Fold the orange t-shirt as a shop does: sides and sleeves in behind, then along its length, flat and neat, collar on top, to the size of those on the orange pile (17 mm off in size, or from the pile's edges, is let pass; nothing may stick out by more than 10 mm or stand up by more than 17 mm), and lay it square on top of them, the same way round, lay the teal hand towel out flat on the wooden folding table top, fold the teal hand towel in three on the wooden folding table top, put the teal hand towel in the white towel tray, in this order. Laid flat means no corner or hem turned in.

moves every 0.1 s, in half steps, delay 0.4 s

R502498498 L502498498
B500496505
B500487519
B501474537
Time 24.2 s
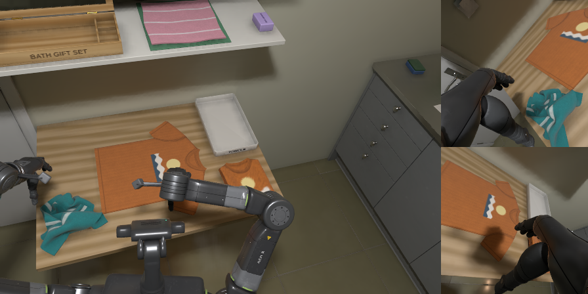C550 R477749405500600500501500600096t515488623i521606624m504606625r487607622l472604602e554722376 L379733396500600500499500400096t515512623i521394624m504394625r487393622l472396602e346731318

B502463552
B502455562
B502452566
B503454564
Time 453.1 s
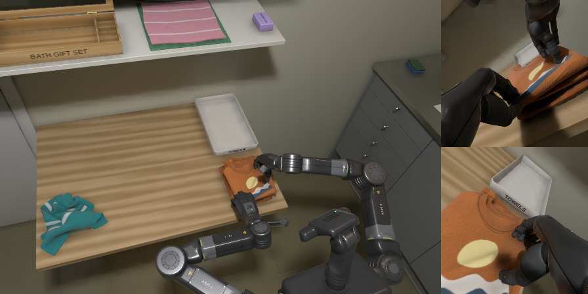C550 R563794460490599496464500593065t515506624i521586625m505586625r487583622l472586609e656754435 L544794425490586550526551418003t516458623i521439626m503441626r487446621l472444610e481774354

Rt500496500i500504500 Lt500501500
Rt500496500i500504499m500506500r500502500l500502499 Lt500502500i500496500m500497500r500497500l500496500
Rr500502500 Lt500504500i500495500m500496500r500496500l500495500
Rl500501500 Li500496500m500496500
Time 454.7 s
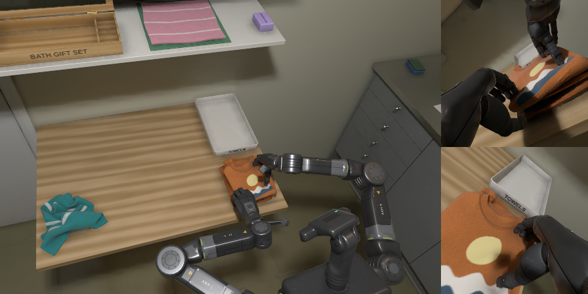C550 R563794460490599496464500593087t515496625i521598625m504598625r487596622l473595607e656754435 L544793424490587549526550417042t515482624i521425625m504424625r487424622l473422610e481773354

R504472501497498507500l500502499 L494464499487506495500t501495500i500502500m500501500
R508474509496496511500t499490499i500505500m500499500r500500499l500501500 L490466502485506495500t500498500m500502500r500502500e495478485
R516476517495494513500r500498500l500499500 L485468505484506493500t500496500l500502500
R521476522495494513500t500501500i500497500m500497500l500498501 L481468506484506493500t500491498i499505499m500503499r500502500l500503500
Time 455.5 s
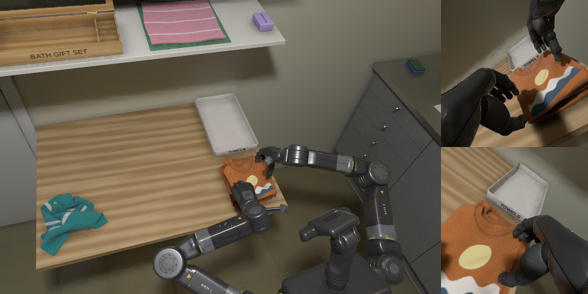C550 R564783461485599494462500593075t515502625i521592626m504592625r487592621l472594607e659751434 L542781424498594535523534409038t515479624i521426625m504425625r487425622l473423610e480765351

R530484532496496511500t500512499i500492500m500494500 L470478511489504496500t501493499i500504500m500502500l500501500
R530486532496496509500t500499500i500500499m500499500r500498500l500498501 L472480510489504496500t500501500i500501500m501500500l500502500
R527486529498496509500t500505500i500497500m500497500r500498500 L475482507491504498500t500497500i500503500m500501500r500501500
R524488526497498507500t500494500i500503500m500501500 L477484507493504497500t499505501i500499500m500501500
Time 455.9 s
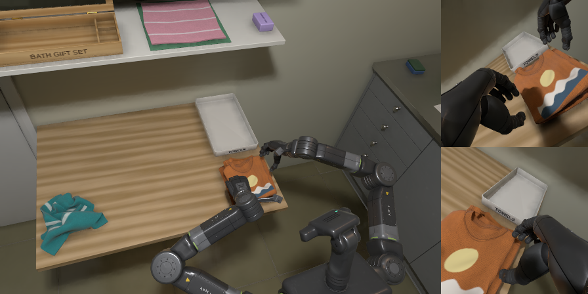C550 R568780467477597490460500591065t515509625i521587626m504589625r487589622l473590609e665754434 L537776425504597525521524405031t515474624i521429625m504428625r487428622l473426609e479764348

R516492515m500499500l500501499 L486490503496502499500
R507496505498500502500m500501500l500502499 L494494501
R502498500
Rl499502499
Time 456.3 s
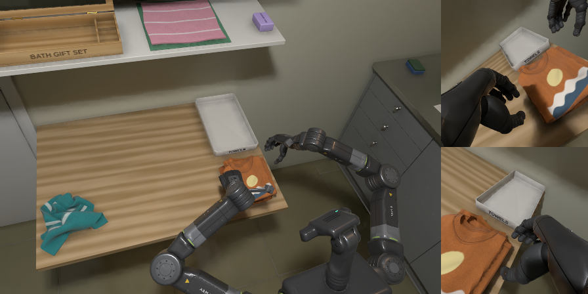C550 R573778474471595486457500590058t515512625i521584625m504586625r487587622l472589609e670756434 L532773427507598518518516403028t515473624i521431625m504429625r487429622l472428609e478763347

hold
Rt504502500i500504500l500501500
Rt531519499i501516498m500511501r500504500l499504499
Rt551543486i503539487m500528501r499516499l497509497
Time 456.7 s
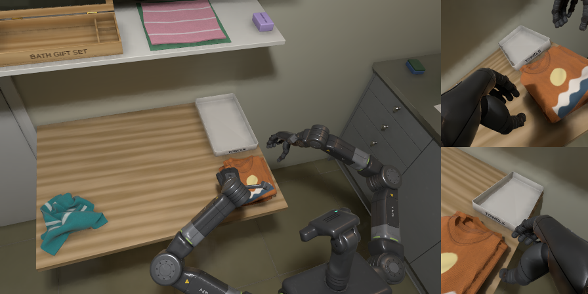C550 R575777476469594485457500590062t515509625i521585625m504586625r487586622l473587610e672757434 L529772428508599516517514403031t515476624i521430625m504430625r487430622l472428609e478762347

Rt548564468i505547477m500549490r497538492l492521489
Rt517571455i504536477m501548481r496545484l490528482
Rt488556461i503518485m501535478r497534482l491527480 L502498498
Rt482531479i501508492r498516489l494515486
Rt491509494i499500500m500505496
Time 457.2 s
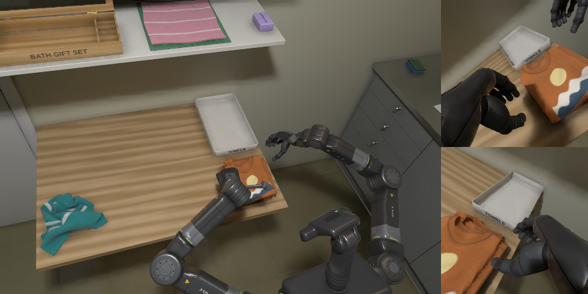C550 R575777476469594485457500590062t535518625i522597624m504593626r487589622l472588610e672757434 L530772428507598516517514403031t515476624i521430625m504430625r487430622l472428609e478762347

Rt498494506i493478518m499479515r500493505l499501498
Rt495479513i490445530m499431520r502456517l502480512
Rt484465512i493419522m501402487r505414498l510441508
Rt472457502i498432507m502422457r506416461l515425479
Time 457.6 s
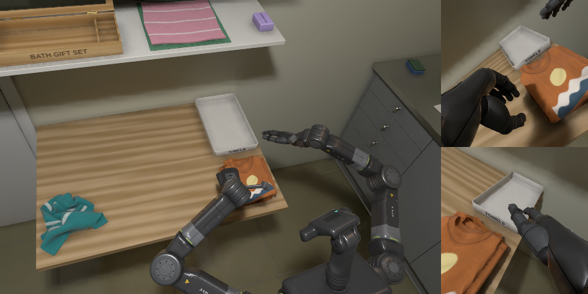C550 R575777476469594485457500590030t561601575i527641599m505650605r483638604l462618591e671757434 L530772428507598516517514403031t515476624i521430625m504430625r487430622l472428609e478762347

Rt472463494i500464498m503464456r505451451l511448458
Rt480476493r502487469l508482463
Ri500497499m500498493l503498484
Rt497498498i500498500m500500495r500500494l501500495
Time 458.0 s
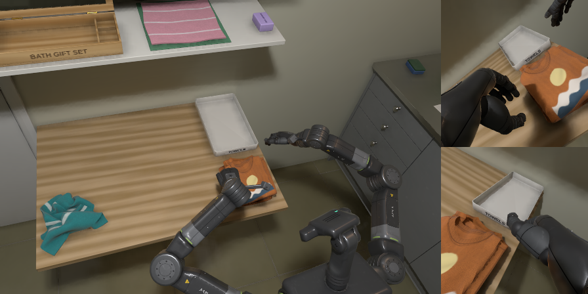C550 R575777476469594485457500590000t551583588i516589628m503579622r485589620l466591605e672757434 L530772428507598516517514403031t515476624i521430625m504430625r487430622l472428609e478762347

R502500502500500502500t498498499i501495499l501500498
R508508507499500504500r500500496
R513516514497502507500
R516522517496502509500
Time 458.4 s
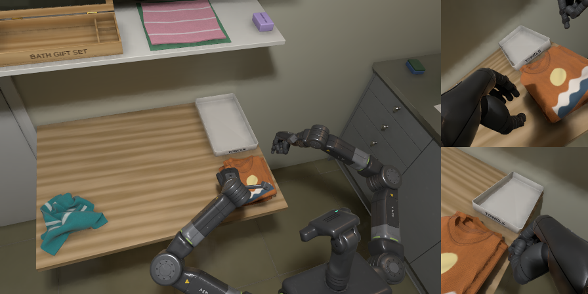C550 R575777476469594485457500590000t523546581i516553626m506543578r490540571l477539562e672757434 L530772428507598516517514403031t515476624i521430625m504430625r487430622l472428609e478762347

R514524517496504511500
R514528519496504511500
R512532518494504511500
R512534516494504511500
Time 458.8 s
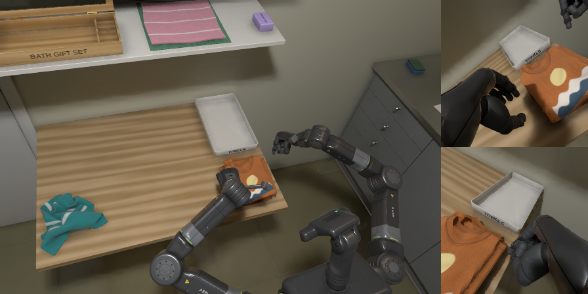C550 R576779477467593484457500590000t521544580i517548625m506543574r490540566l478539560e673759434 L530772428507598516517514403031t515476624i521430625m504430625r487430622l472428609e478762347

R508536510496504511500e518524498
R503536505498502509500
R501536504497502507500
R497534503
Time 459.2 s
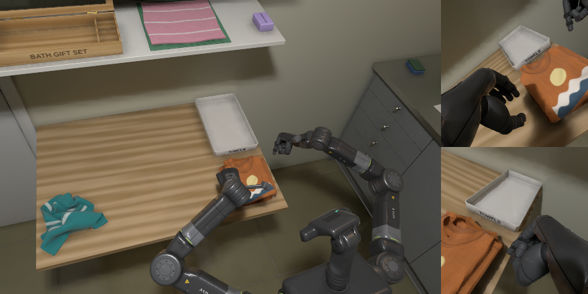C550 R578784481460590482459500591000t521544580i517548625m506543574r490540566l478539560e677764434 L530772428507598516517514403031t515476624i521430625m504430625r487430622l472428609e478762347

R496534499
R493532497
R493530497
R493524497
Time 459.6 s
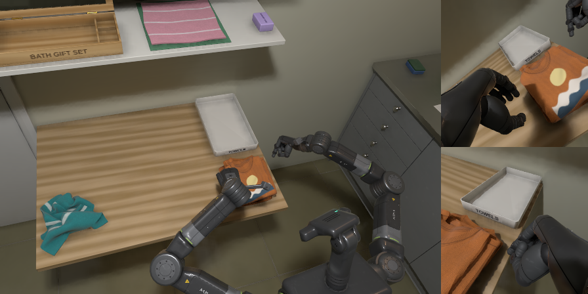C550 R579791483454587481461500592000t521544580i517548625m506543574r490540566l478539560e680768434 L530772428507598516517514403031t515476624i521430625m504430625r487430622l472428609e478763347

R493516495
R497508497
hold
hold
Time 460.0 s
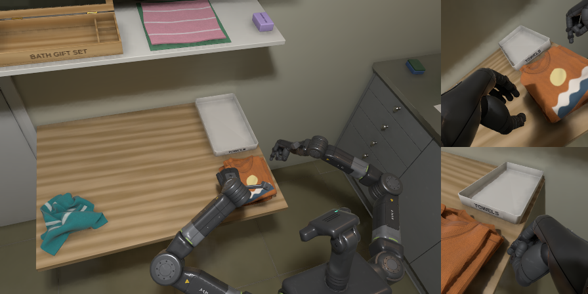C550 R578797483454587481461500592000t521544580i517548625m506543574r490540566l478539560e679771434 L530772428507598516517514403031t515476624i521430625m504430625r487430622l472428609e478763347

hold
R500498498
R497498497
R493498497
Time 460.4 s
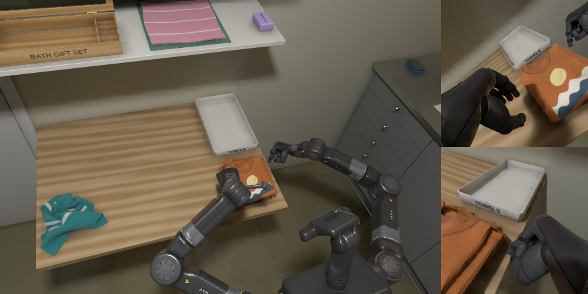C550 R577801483454587481461500592000t521544580i517548625m506543574r490540566l478539560e679773434 L530772428507598516517514403031t515476624i521430625m504430625r487430622l472428609e478763347

R491498496
R491496496
R493496495
R493496495
R491498496
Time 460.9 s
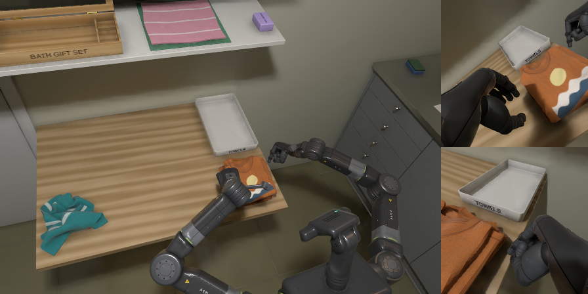C550 R576801483454587481461500592000t521544580i517548625m506543574r490540566l478539560e679773435 L530772428507598516517514403031t515476624i521430625m504430625r487430622l472428609e478763347

R491498496
R491498496
R491498496
R491498496
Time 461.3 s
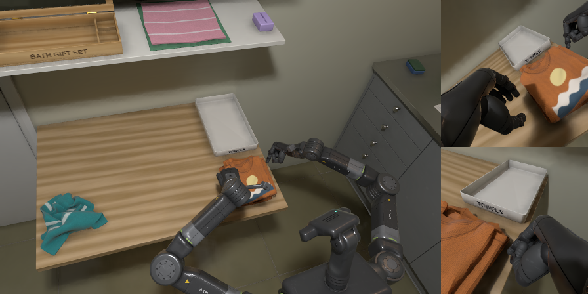C550 R574801482454587481461500592000t521544580i517548625m506543574r490540566l478539560e677772435 L530772428507598516517514403031t515476624i521430625m504430625r487430622l472428609e478763347

R491498496i500499500
R491496496
R490496494
R490498494
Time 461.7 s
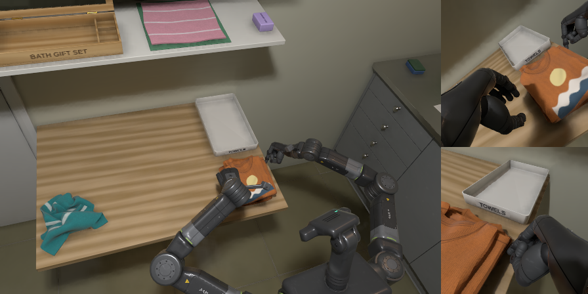C550 R572801482454587481461500592000t521544580i517548625m506543574r490540566l478539560e676772435 L530772428507598516517514403031t515476624i521430625m504430625r487430622l472428609e478763347

R492498493i500501500
R495498497
Ri499502501
hold
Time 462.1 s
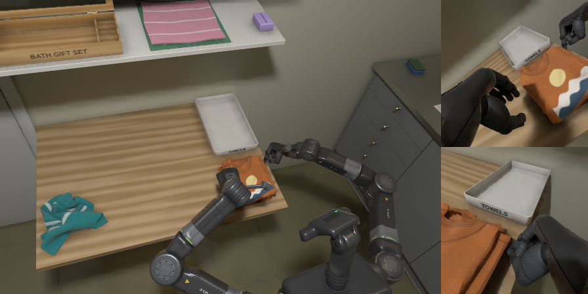C550 R571801482454587481461500592000t521544580i517547624m506543574r490540566l478539560e674772436 L530772428507598516517514403031t515476624i521430625m504430625r487430622l472428609e478763347

hold
R508490500i499502501
R515482503502498500500i500501500
R513472505
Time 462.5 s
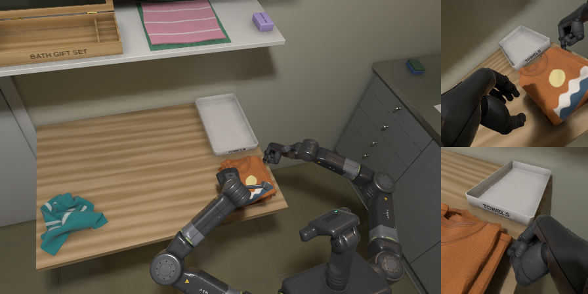C550 R570801481454587481461500592000t521544580i517547624m506543574r490540566l478539560e674772436 L530772428507598516517514403031t515476624i521430625m504430625r487430622l472428609e478763347

R505466505504498499500
R495460505504496499500i500502501
R487454507506494499500i500502501
R477452509508494498500
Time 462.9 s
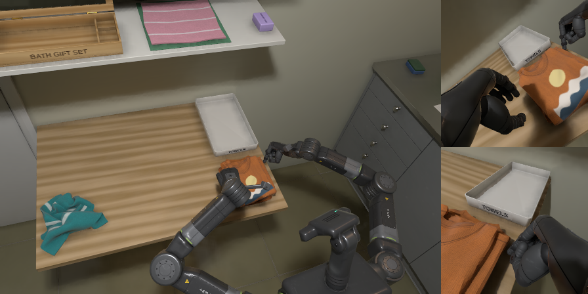C550 R571799482454587481461499592000t521544580i517547624m506543574r490540566l478539560e674772436 L530772428507598516517514403031t515476624i521430625m504430625r487430622l472428609e478763347

R472452512508494498500
R466460512508494498500
R464472512508494498500
R459484509508494498500
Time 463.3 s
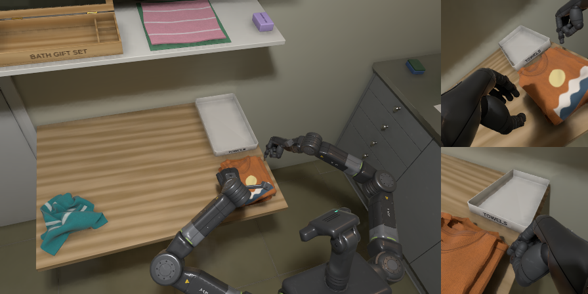C550 R570792483455588482458497591000t521544580i518547624m506543574r490540566l478539560e673769436 L530772428507598516517514403031t515476624i521430625m504430625r487430622l472428609e478763347

R453492508508494498500
R444498506508494498500
R438502505510494498500
R435504504509494496500
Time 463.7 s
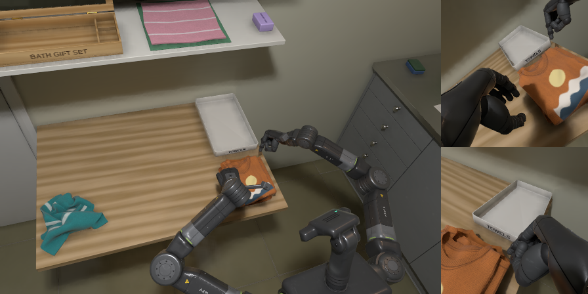C550 R563785486457589485454493589000t521544580i518548625m506543574r490540566l478539560e665765437 L530772428507599516517514403031t515476624i521430625m504430625r487430622l472428609e478763347

R435504502507494496500
R443504500508494498500
R455508500508494498500
R469512500
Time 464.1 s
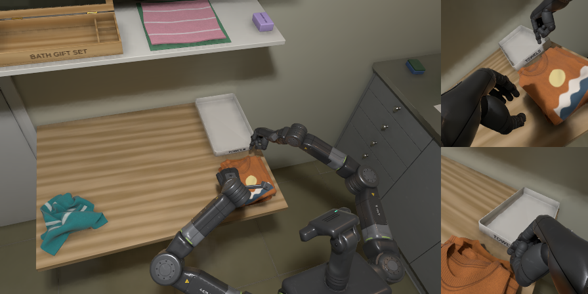C550 R552785488459590488450489586000t521544580i518548625m506543574r490540566l478539560e654764437 L530772428507599516517514403031t515476624i521430625m504430625r487430622l472428609e478763347

R480516500
R485524499
R489534498502500500500
R491540498
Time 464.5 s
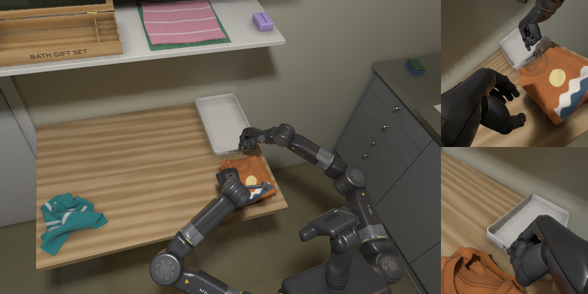C550 R542787488461592490446487583000t521544580i518548625m506543574r490540566l478539560e642764436 L529772428507598516517514403031t515476624i521430625m504430625r487430622l472428609e478763347

R495542497
R498540498
R502534498500500502500
R502520498
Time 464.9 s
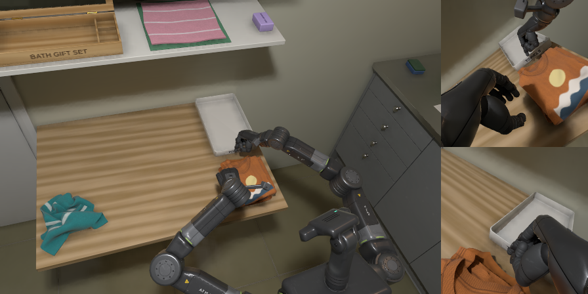C550 R538793488462592491446486583000t521544580i518548625m506543574r490540566l478539560e638766435 L529772428507598516517514403031t515476624i521430625m504430625r487430622l472428609e478763347

hold
R502498498
hold
Ri499499500
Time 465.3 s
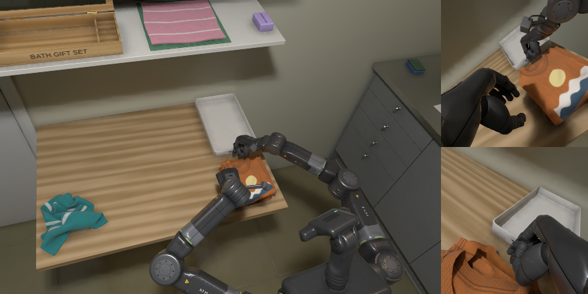C550 R537800488462592491446486583000t521544580i518548625m506543574r490540566l478539560e638770436 L529772428508598516517514403031t515476624i521430625m504430625r487430622l472428609e478763347

hold
hold
R503498497
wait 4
R503498497
R505498493
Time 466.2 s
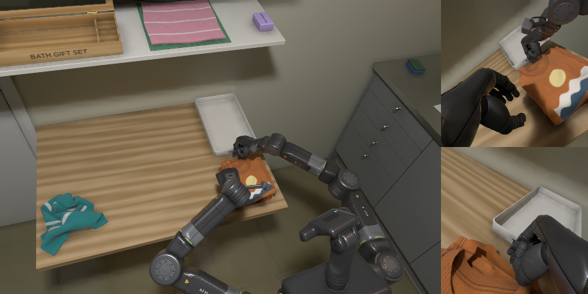C550 R537801488462592491446486583000t521544580i517547624m506543574r490540566l478539560e639771436 L529772428507598516517514403031t515476624i521430625m504430625r487430622l472428609e478763347

R504498491
R504496489
R504496491
R504498491i499501500
R504498491
R504498489i499502500
R504496489
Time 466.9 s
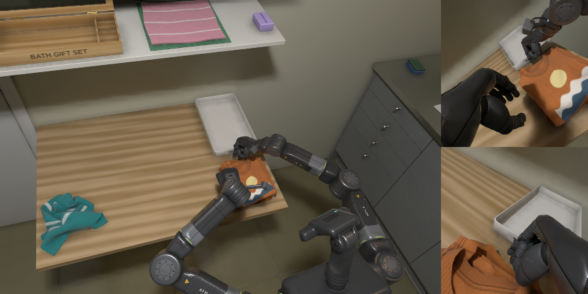C550 R537801487462592491446486583000t521544580i517547624m506543574r490540566l478539560e640771436 L529772428507598516517514403031t515476624i521430625m504430625r487430622l472428609e478763347

R504496489i499503501
R504498491
R504498489i499503501
hold
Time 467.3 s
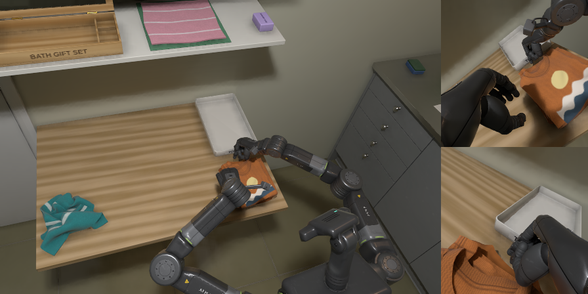C550 R538801486462592491446486583000t521544580i517547624m506543574r490540566l478539560e641771436 L529772428507598516517514403031t515476624i521430625m504430625r487430622l472428609e478763347

Ri500499500
R503498497i500498499
hold
hold
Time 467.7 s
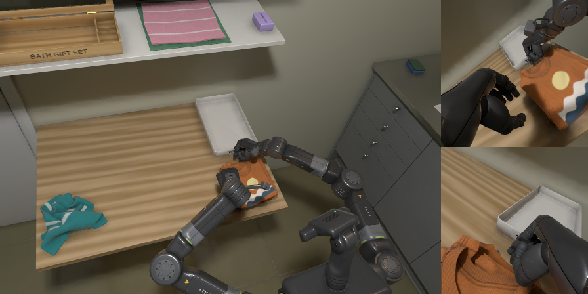C550 R538801484462592491446486583000t521544580i517550625m506543574r490540566l478539560e642771436 L529772428507598516517514403031t515476624i521430625m504430625r487430622l472428609e478763347

Ri500498499
hold
R500496502i500497499
R499494504i499503501
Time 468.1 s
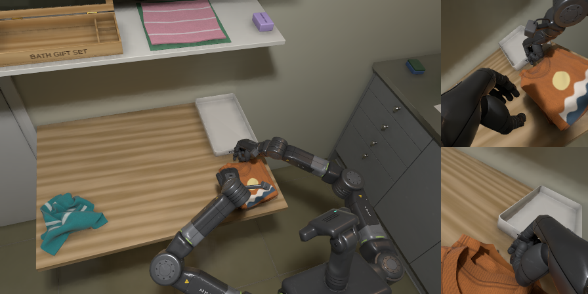C550 R538801483462592491446486583000t521544580i517550625m506543574r490540566l478539560e643771436 L529772428508598516517514403031t515476624i521430625m504430625r487430622l472428609e478763347

R499492506498500500500i500499500
R502490508
R501486506
R503482503
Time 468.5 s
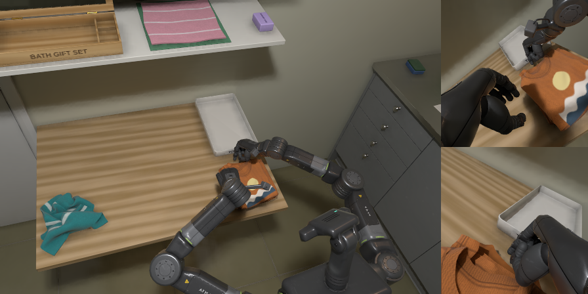C550 R538801484462592491446486583000t521544580i517548624m506543574r490540566l478539560e643771436 L529772428507598516517514403031t515476624i521430625m504430625r487430622l472428609e478763347

R509470502
R517460502
R529446502500502500500
R534440499
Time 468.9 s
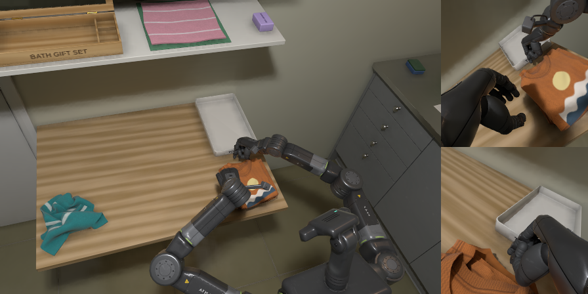C550 R538799485462592490446487583000t521544580i517548624m506543574r490540566l478539560e641770436 L529772428507598516517514403031t515476624i521430625m504430625r487430622l472428609e478763347

R540438497
R540448495500498498500
R538456494498496490500
R532466489494494481500
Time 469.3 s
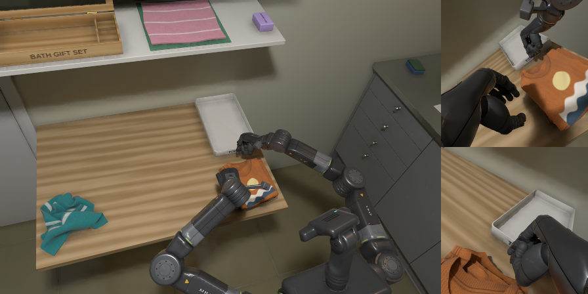C550 R541791486462592490446487583000t521544580i517547624m506543574r490540566l478539560e642767436 L529772428508598516517514403031t515476624i521430625m504430625r487430622l472428609e478763347

R531470481493494477500
R531476475491494477500
R533480472493494477500
R531482471493494479500
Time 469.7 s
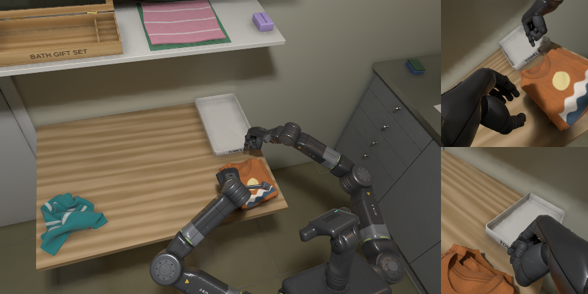C550 R548782486465593489445489583000t521544580i517547624m506543574r490540566l478539560e647762436 L530772428507598516517514403031t515476624i521430625m504430625r487430622l472428609e478763347

R530486469493494479500
R528488469494496483500
R524492470495496485500
R521494475495496487500
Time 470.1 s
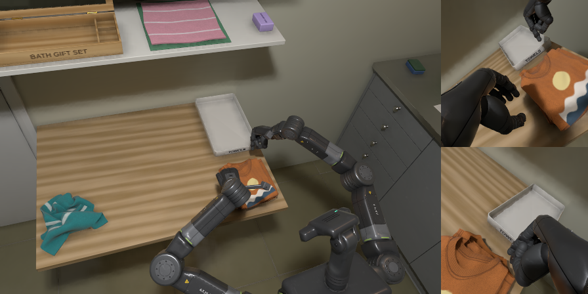C550 R555778481480597483441502581000t521544580i517547624m506543574r490540566l478539560e646756435 L529772428507598516517514403031t515476624i521430625m504430625r487430622l472428609e478763347

R515496483
hold
hold
R502498500
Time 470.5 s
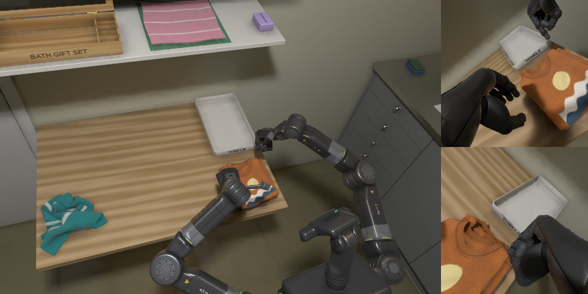C550 R560777475492597479439512579000t521544580i517547624m506543574r490540566l478539560e646753434 L529772428507598516517514403031t515476624i521430625m504430625r487430622l472428609e478763347

hold
Rt500500502i500503501m500500501
Rt499499515i499518504m500501511r500499505l500500501
Rt497483537i500535504m499511532r499502526l501497514
Rt495455541i502544501m498539546r498529551l499510538
Rt496449526i504538497m498559537r498557548l494542546
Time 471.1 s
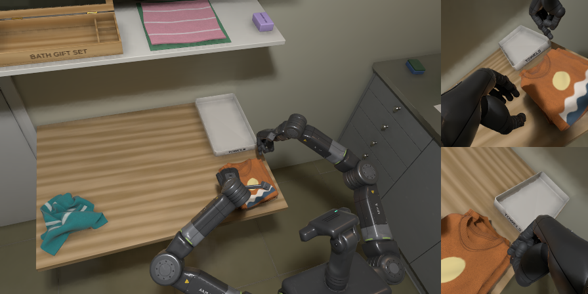C550 R561776474495597478439514578000t521544580i517547624m506543574r490540566l478539560e646752434 L529772428507598516517514403031t515476624i521430625m504430625r487430622l472428609e478763347

Rt498462505i504524495m499550516r499557526l493563527
Rt499483497m500523501r499539504l497548505
Rt499493498i501506498m500508499r500517498l500523494
Rr500508499l500510495
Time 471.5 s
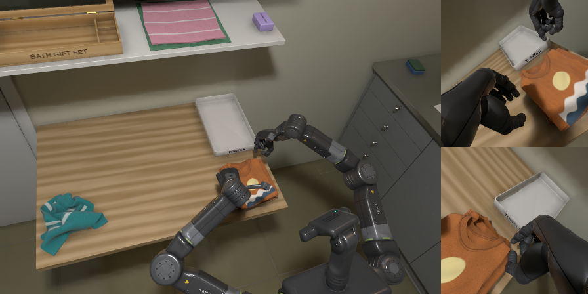C550 R561776474495597478439514578009t519537608i517574629m505548599r489539584l479536569e646752434 L529772428507598516517514403031t515476624i521430625m504430625r487430622l472428609e478763347

Rm500503500r500503499
hold
hold
hold
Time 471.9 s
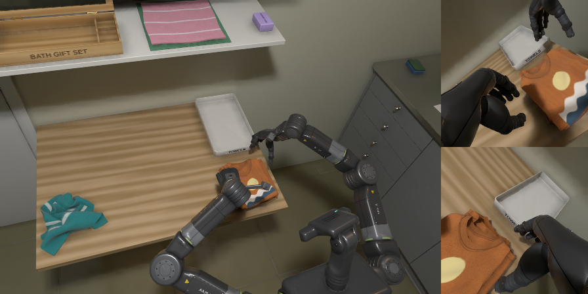C550 R561777474494597478439514578096t515489623i521602625m504603625r487604622l473597606e646752434 L529772428507598516517514403031t515476624i521430625m504430625r487430622l472428609e478763347

hold
hold
hold
hold
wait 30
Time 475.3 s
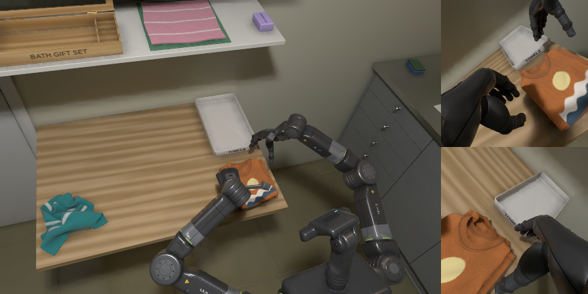C550 R561776474494597478439514578096t515488623i521604625m504606625r488607621l472603603e646752434 L529772428507598516517514403031t515476624i521430625m504430625r487430622l472428609e478763347

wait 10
R501500496500500498500t500507502i500496501m500495501r500495500l500498501 L503498503498502500500
R499500494t500509501i500495500m500494500r500494500l500496503 L504498509496504501500
R498502492499500496500t500508501i500497500r500495500l500494503e491492496 L505500513494504499500
R498502492t500506500i500499499m500494500r500494500l500494503 L505500515492504500500
R498502490501498496500t500505500i500497498m500495500r500494500l500495502 L504500518492504500500
R498504490499498496500t500506500m500493500r500494500l501495503 L506500519492504500500
R498504490499498496500t500505500i501510497r500494500l501495502 L506502519492506500500
R498506490499498496500t500506500m500493500r500494500l500494502 L506504519490506500500
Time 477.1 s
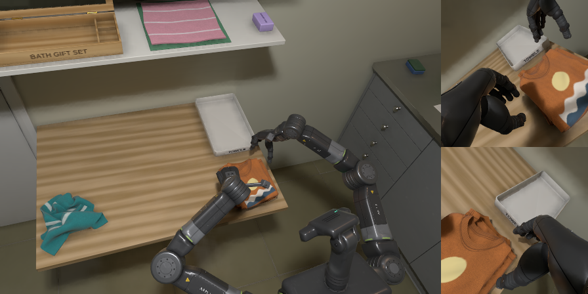C550 R561777473496597478439515578087t515496624i521596627m504601625r488601621l472599605e646751433 L530772429508599513516512402031t515476624i521430625m504430625r487430622l472428609e479762349

R497506488499498496500t500506500r500494500l500494501 L506504519490506500500
R497506488499498494500t500505500m500493500r500493500l500493501 L506506519490506500500
R497506488499500494500t500505500m500495500l500495500 L506506519490506500500
R498506490499500496500t500504500m500495500r500495500l500495500 L507508521490506500500e515494521
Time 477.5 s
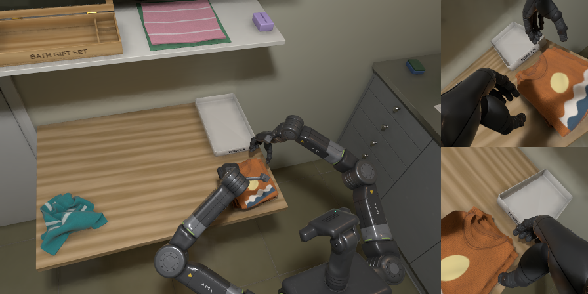C550 R560778472499597477439517577077t515503624i521596626m504593625r488593621l473593608e645750433 L530772433509599507513506401031t515476624i521430625m504430625r487430622l472428609e481762353

R500508490t500504500m500495500r500495500 L506510519490506500500
R500508490498498500500t500504500m500495500r500495500l500497500 L506510519490506500500
R502508489t500504500m500495500r500495500 L506510517489508498500
R500508492497498503500t500503500m500495500r500495500l500497500 L506512517489508496500
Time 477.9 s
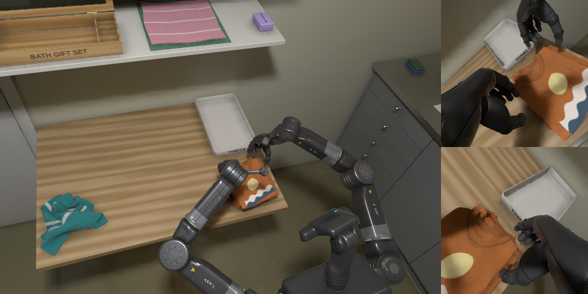C550 R559780470502597476439520576072t515509624i521604624m504587625r488586621l472585609e643750433 L531774436509600500509499400031t515476624i521430625m504430625r487430622l472428609e484761358

R500508492t500503500m500495500 L505514515491506496500
R500508492497500503500t500503500m500495500r500496500l500497500 L505516515491506496500
R502510491t500503500 L505518513493506495500
R503510493498500502500t500503500m500497500r500497500l500497500 L503520514492506493500
